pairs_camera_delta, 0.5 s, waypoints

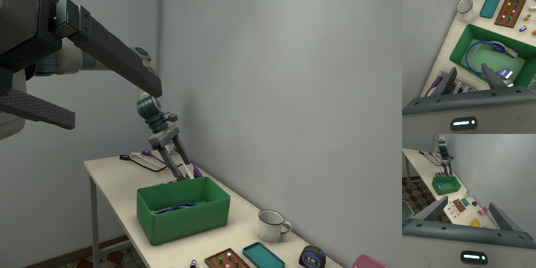R -119 -39 346, 41 25 87, 90 -27 -35, 128. L -72 127 1053, 44 86 25, -40 44 -81, 77. Camera 627, 8 -95 -30

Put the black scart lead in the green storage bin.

R: position x=+0 y=+0 z=+0 rotation rx=+0.0 ry=+0.0 rz=+0.0 | L: position x=-31 y=-36 z=+98 rotation rx=-2.8 ry=-24.6 rz=-24.7
